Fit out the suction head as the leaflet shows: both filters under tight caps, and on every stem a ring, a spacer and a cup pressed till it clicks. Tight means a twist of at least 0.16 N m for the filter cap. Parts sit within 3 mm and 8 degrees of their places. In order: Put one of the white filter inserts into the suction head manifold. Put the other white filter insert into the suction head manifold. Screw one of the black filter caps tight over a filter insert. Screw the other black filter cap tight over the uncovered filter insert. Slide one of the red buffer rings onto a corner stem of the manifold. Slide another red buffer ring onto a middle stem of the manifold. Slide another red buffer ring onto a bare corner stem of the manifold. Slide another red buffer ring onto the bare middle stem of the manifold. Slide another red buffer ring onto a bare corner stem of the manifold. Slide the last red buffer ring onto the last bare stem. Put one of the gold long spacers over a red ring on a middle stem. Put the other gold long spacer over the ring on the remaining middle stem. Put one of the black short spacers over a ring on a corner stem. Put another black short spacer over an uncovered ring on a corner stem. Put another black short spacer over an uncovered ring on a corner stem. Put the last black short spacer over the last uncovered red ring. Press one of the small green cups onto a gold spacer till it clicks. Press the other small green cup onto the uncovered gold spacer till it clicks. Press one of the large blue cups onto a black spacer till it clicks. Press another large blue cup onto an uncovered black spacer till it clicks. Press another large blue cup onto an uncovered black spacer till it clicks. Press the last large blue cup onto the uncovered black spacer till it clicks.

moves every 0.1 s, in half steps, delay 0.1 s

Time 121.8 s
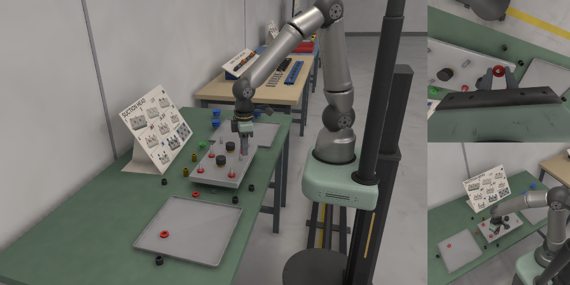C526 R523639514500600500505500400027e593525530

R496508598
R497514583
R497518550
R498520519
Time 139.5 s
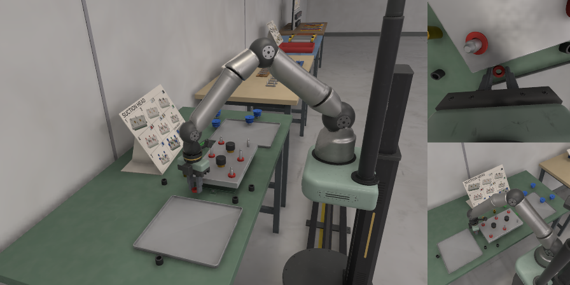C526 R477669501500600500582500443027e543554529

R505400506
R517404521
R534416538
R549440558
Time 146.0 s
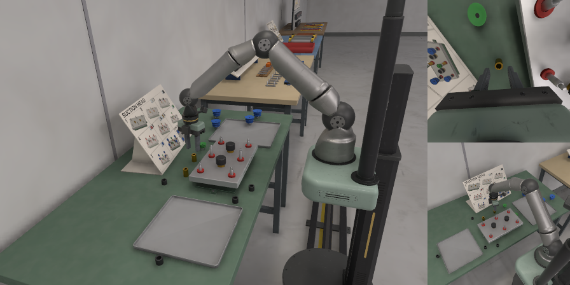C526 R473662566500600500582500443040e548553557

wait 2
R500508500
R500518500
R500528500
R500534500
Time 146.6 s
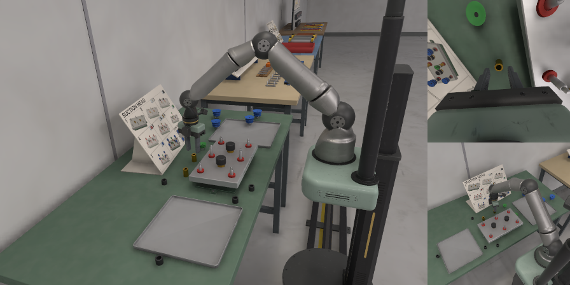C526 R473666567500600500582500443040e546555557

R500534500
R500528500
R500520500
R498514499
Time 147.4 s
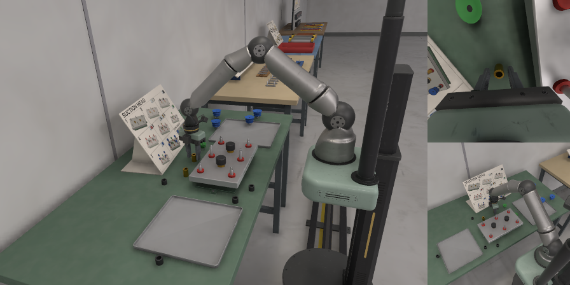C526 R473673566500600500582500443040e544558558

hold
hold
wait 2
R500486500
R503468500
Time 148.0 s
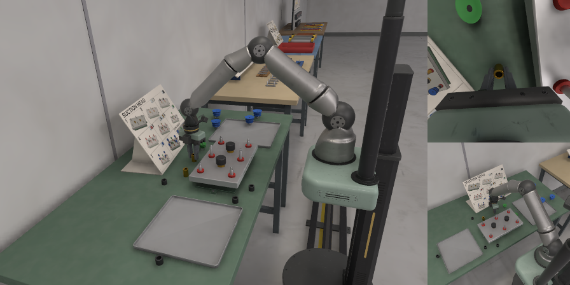C526 R473673566500600500582500443021e543558558

R508442493
R515422487
R528412473
R541412463
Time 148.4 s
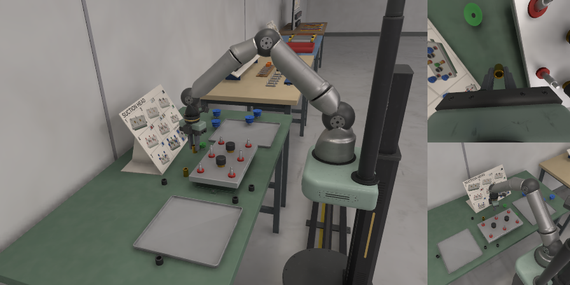C526 R475659564500600500582500443021e549552556

R550418450
R558428444
R558440444
R553454450
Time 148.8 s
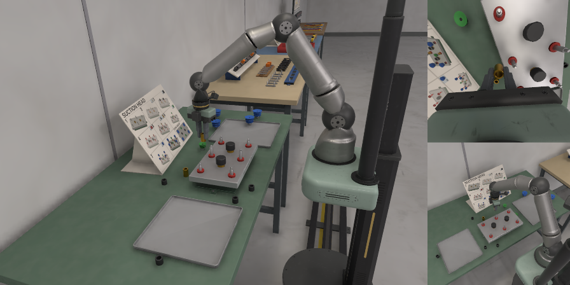C526 R488640552499600500582501443021e567536548

R534482468
R513508487
R502516497
R501510498
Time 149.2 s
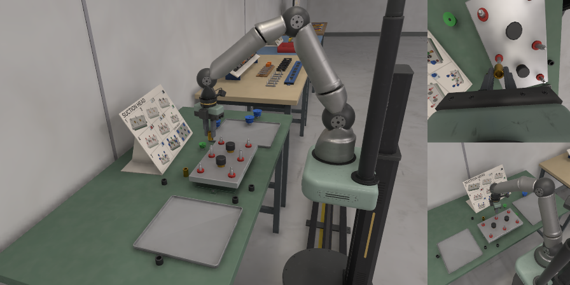C526 R493639548500600500582500443021e571534546

hold
hold
hold
R500506500
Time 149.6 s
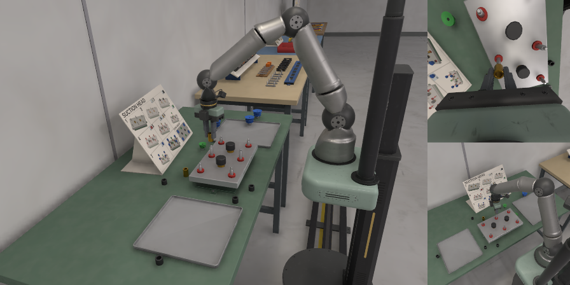C526 R493640548500600500582500443021e570534546

R500516500
R500526500
R498530499
R498528499
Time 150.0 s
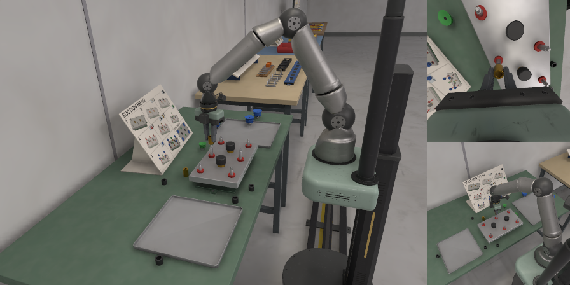C526 R493645547500600500582500443021e568536546

R500524500
R502524501
R500528500
R500530500
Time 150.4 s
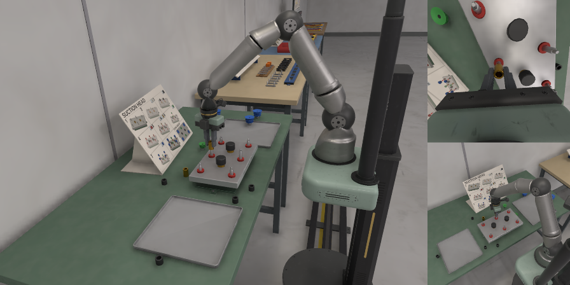C526 R493651547500600500582500443021e565537547

R500528500
R500522500
R500514500
hold
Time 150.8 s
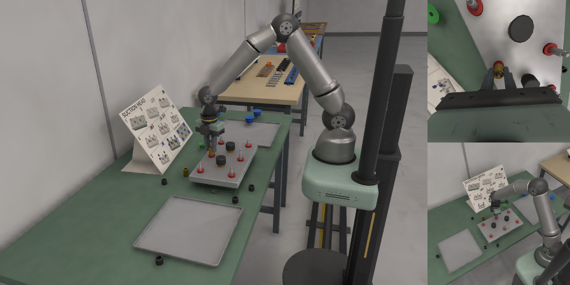C526 R493656547500600500582500443021e562539547

hold
R500500500
hold
R500500500500500500514
R500500500500500500513
hold
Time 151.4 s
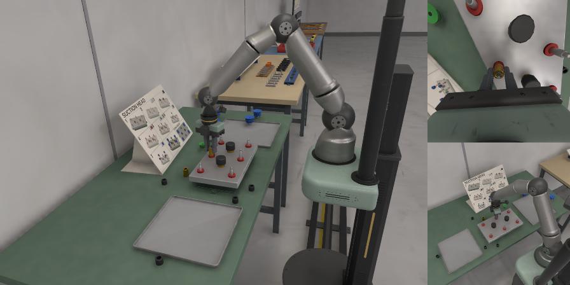C526 R493656547500600500582500443035e562539547

hold
R500498500
R500490500
R500478500
R500458500
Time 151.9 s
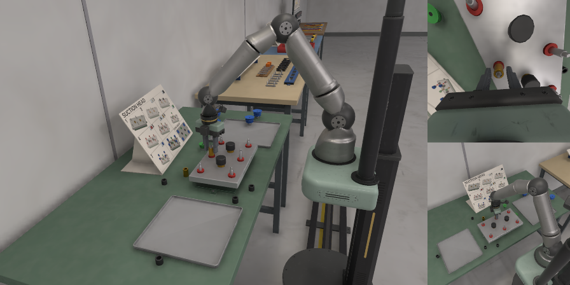C526 R493655547500600500582500443034e563539547

R494442498500500500506
R464454485500504500500
R429478471500508500500
R414498464500508500500
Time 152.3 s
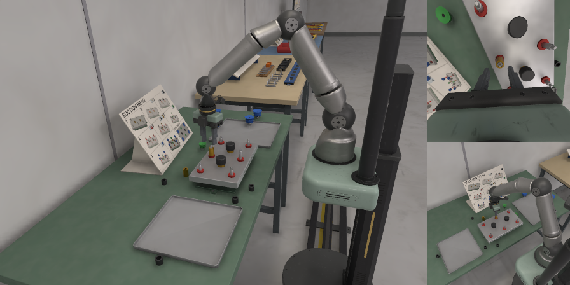C526 R487644545500600500581500441040e562539546

R414510464500508500500
R423532469500510500500e432550481
R437554474500512500500
R461566482499508502500
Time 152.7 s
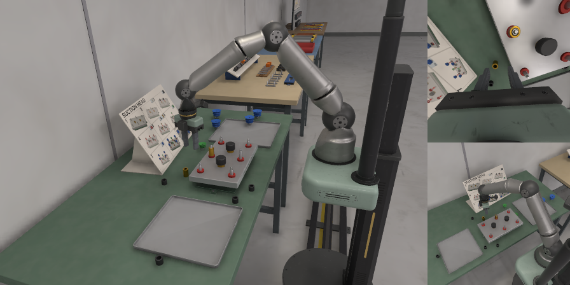C526 R470649538501600500576500435040e548550542

R482566494499504502500
R494546498
R500526497
R503514500
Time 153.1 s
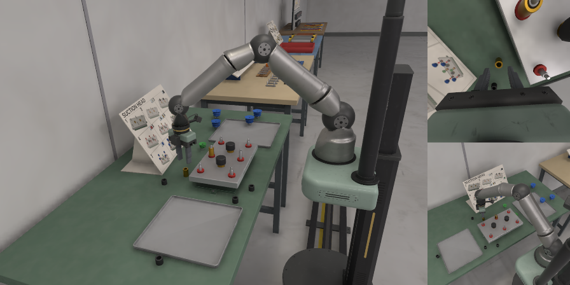C526 R466660536500600500574499433040e543555542

R500508500
hold
hold
hold
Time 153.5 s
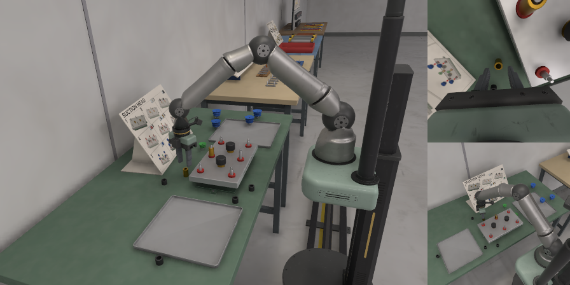C526 R466662536500600500574500433040e542555542

R499508502500502500500
R499516502
R500528500
R500534500
R499534502
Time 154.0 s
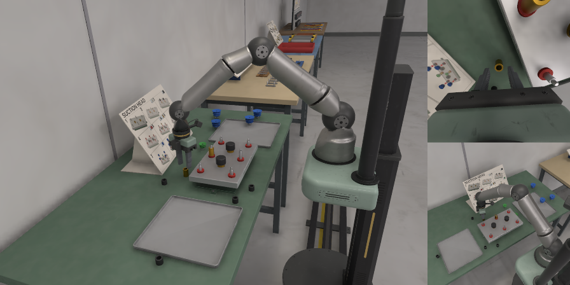C526 R466666536500600500574500432040e541557542

R500528500502500501500
R500520500
R500512500
R500506503
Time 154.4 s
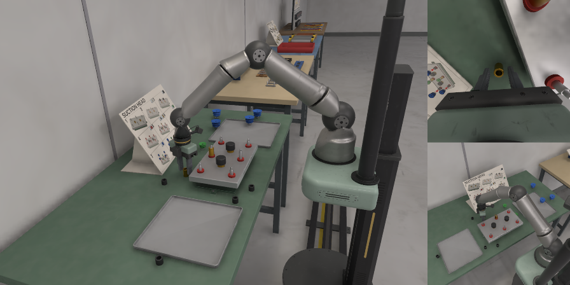C526 R465672536500600500574500432040e538560542

hold
R500500500
R500500500500500500460
hold
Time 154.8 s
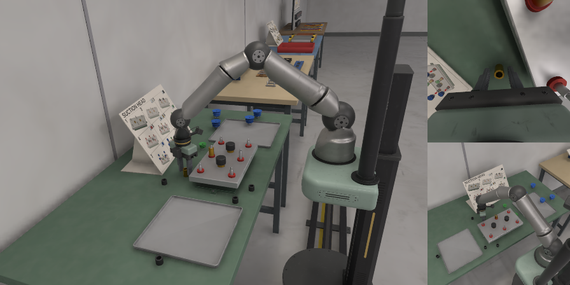C526 R466673536500600500574500432040e538560542

hold
hold
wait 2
R500486500
R501468498
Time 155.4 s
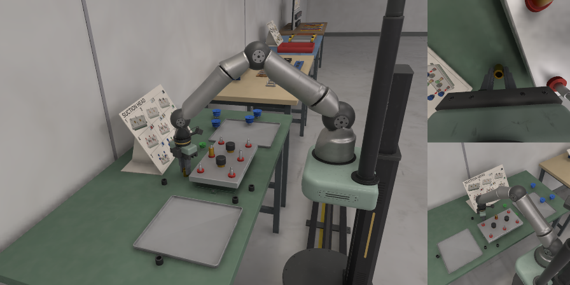C526 R466672536500600500574500432021e538560542

R511442499
R524422501
R547414501
R568420499
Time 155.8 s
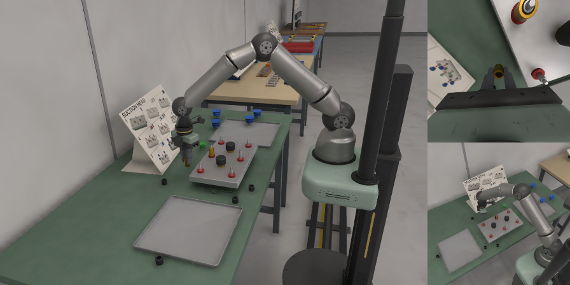C526 R469658537499600500574501432021e544553542

R586436500
R597450501
R603460501
R606464500
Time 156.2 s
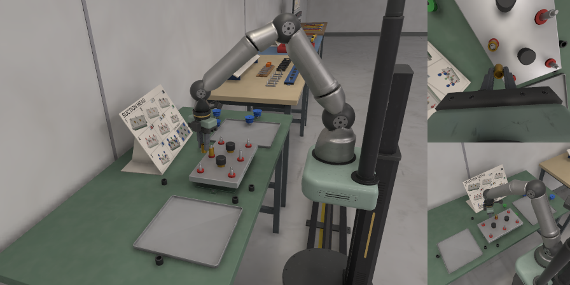C526 R489645537499600500574501432021e562538541

R607466501
R607470501
R601476499
R588484500
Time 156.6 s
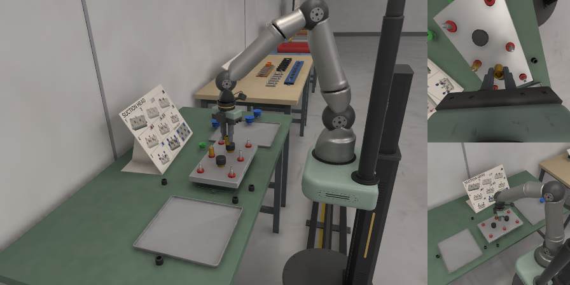C526 R512638537499600500574501432021e584528538

R554500501
R522514501
R503516500
R501508498
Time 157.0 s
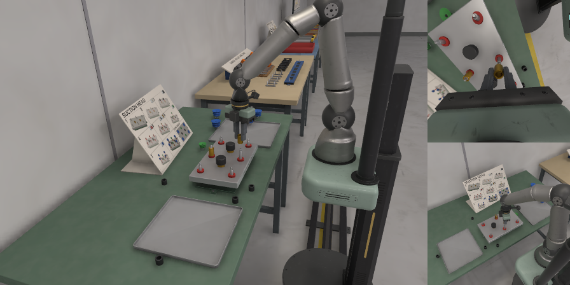C526 R522639537500600500574500432021e594525536

hold
R500502500
hold
hold
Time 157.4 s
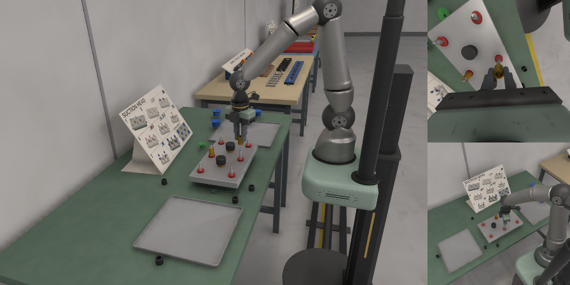C526 R522640537500600500574500432021e594525536

R500506500
R500516500
R497526500
R498530499
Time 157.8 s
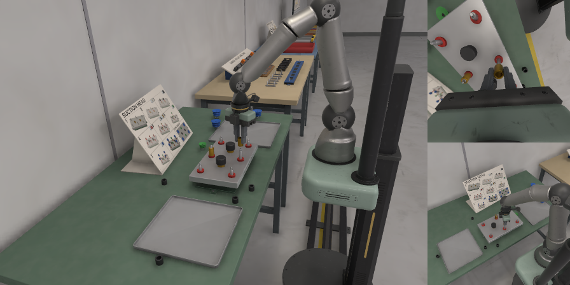C526 R522643537500600500574500432021e591526537

R500526500
R500522500
R500526500
R500530500
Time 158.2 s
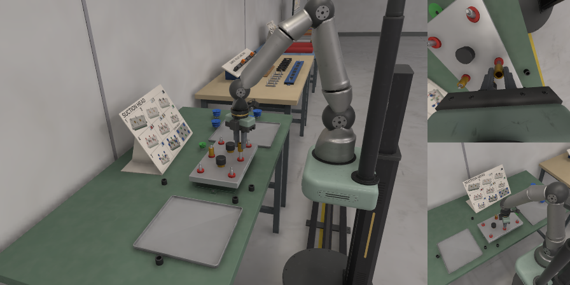C526 R522649537500600500574500432021e587527538

R500530500
R500528500
R500522500
R500512500
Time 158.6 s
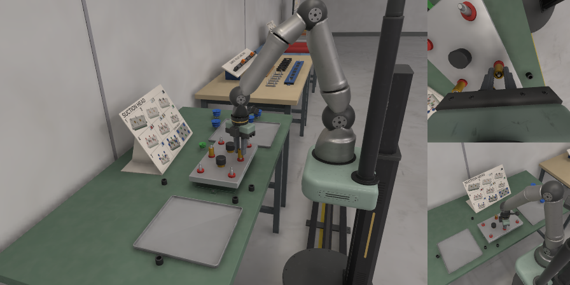C526 R522655537500600500574500432021e582528539

R500506500
hold
hold
R500500500500500500515
R500500500500500500513
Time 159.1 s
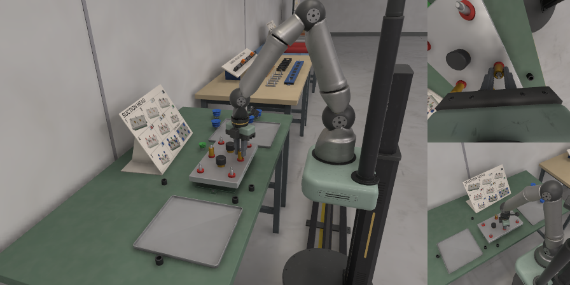C526 R522656537500600500574500432021e581529539

hold
hold
R500494500
R500484500
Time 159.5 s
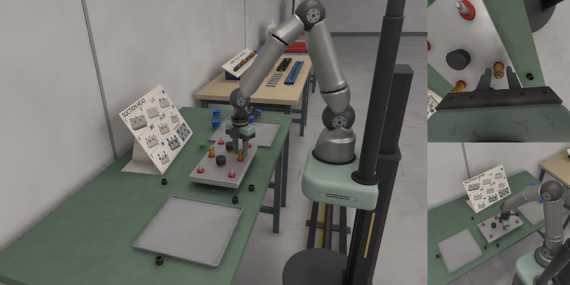C526 R522656537500600500574500432034e581529539

R500466497
R499444494
R494438475500500500506
R489450441
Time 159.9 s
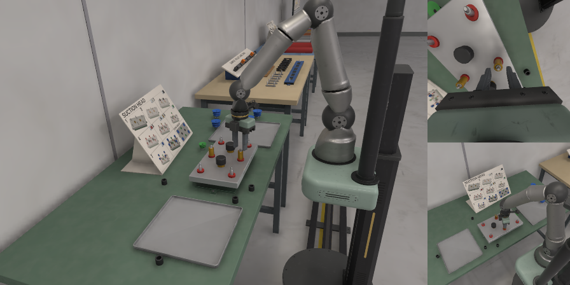C526 R521645535499600500574501432034e589526537

R484468415
R482484405
R481498403
R481504403
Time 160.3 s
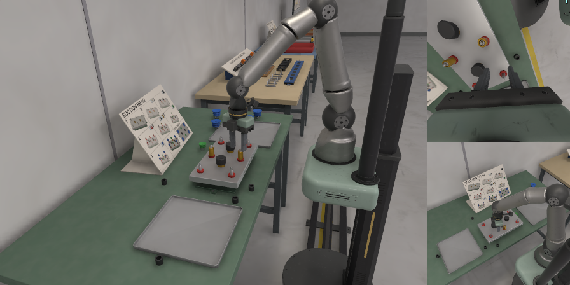C526 R518640517500600500574501432040e589526534

R483512404
R482526408
R483544417
R487564432
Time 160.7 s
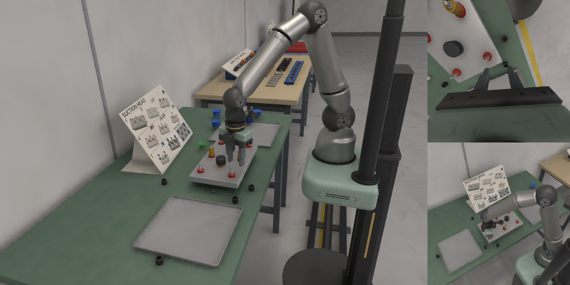C526 R514644497500600501574500432040e580529529

R491576456
R495578476
R499562492
R500538497
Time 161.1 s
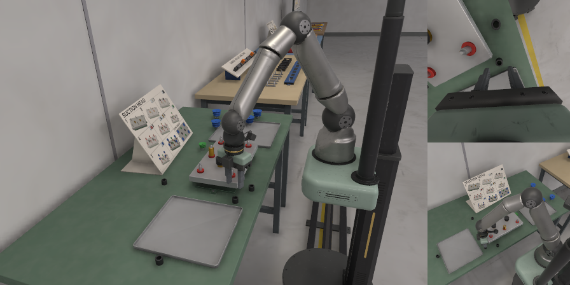C526 R513662488500600501574500432040e564537523

R500520500
R500510500
hold
R500502500
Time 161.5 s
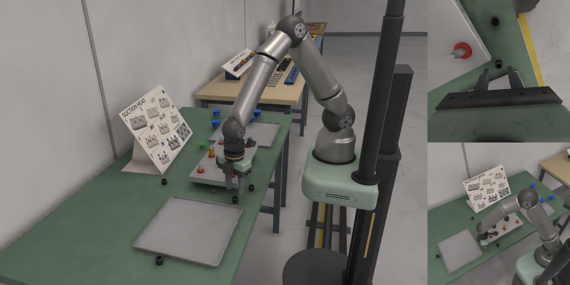C526 R513665488500600500574500432040e562538522

hold
hold
hold
R500508500
R500516500
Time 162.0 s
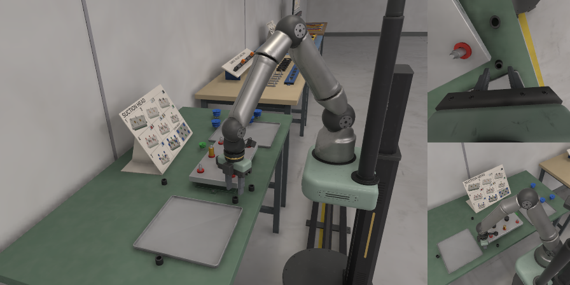C526 R513665488500600500574500432040e562538522

R500528500
R500534500
R500534500
R500528500
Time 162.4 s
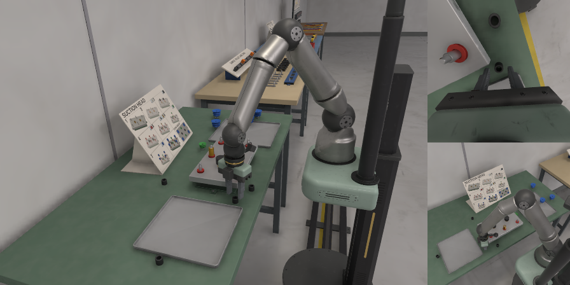C526 R513670488500600500574500432040e559541521

R500518500
R500512500
hold
hold
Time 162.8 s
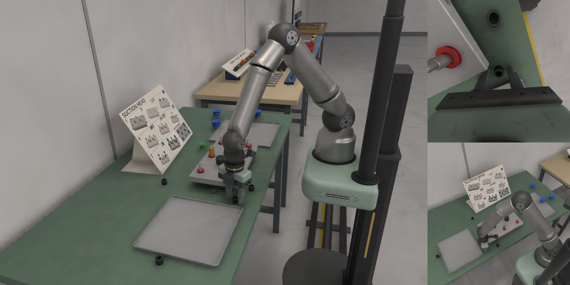C526 R513675488500600500574500432040e556543519

R500500500500500500460
hold
hold
hold
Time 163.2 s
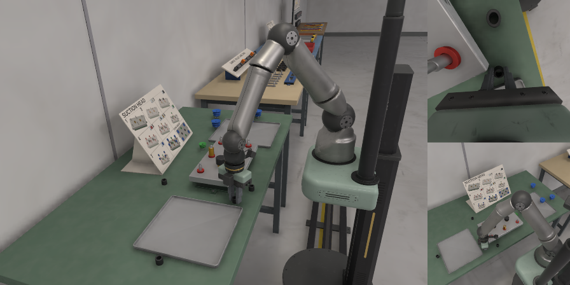C526 R513675488500600500574500432021e556543519

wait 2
R500490500
R500474500
R499452502
R500434503
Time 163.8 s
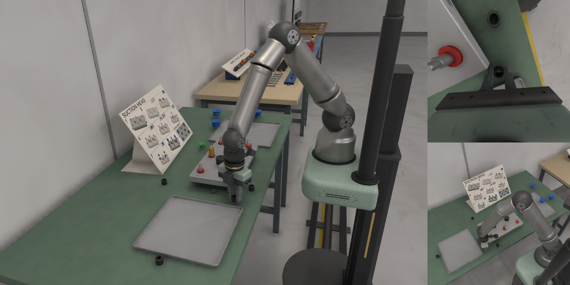C526 R513673488500600500574500432021e558542520

R499418504
R500408507
R499404514
R498410526
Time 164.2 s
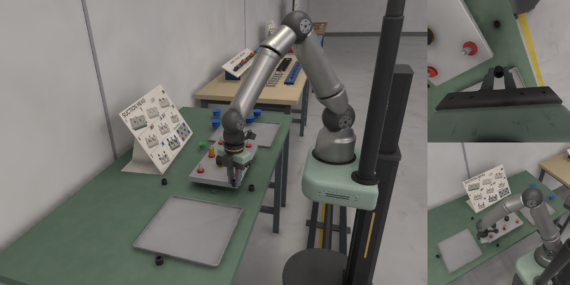C526 R513655489499600500574501432021e568534525

R497434550
R495462569
R494494574
R494518564
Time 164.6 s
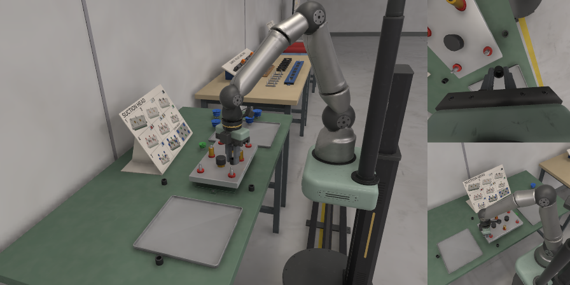C526 R512640499500600500574500432021e579529530

R496526538
R499522512
R500514500
R500508500
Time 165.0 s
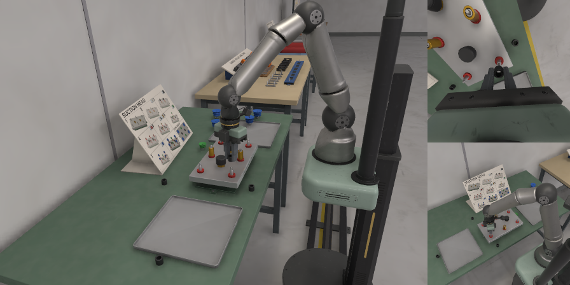C526 R511645508500600500574500432021e578530532

hold
hold
hold
R500508500
R498518499
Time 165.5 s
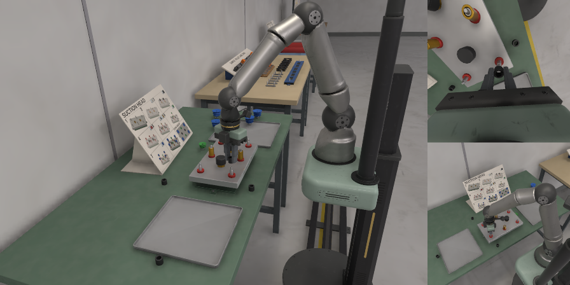C526 R511646508500600500574500432021e577530532

R500528497
R501532498
R500528500
R499524502
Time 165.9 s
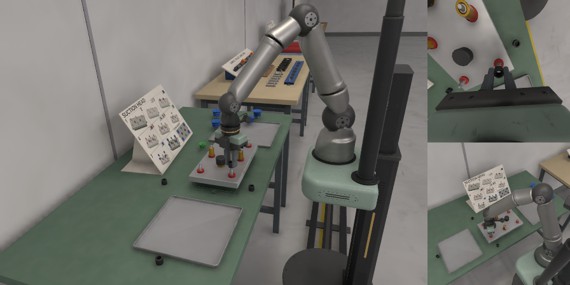C526 R511651508500600500574500432021e574531532

R500524500
R500524500
R500520500
R500514500
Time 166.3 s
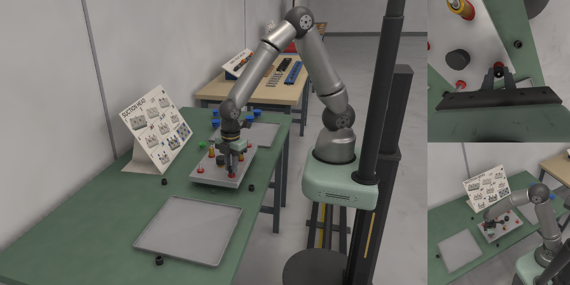C526 R511657508500600500574500432021e570533532

hold
hold
R500502500500500500514
hold
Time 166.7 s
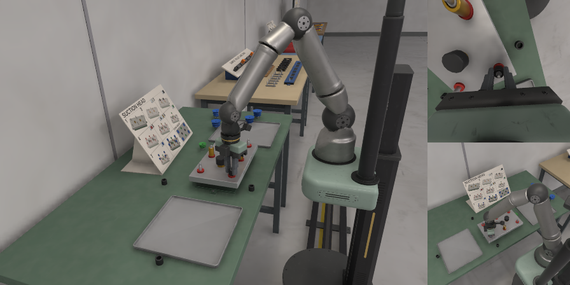C526 R511658508500600500574500432021e569534531

R500500500
hold
R500498500
R500486500
R497470500500500500505
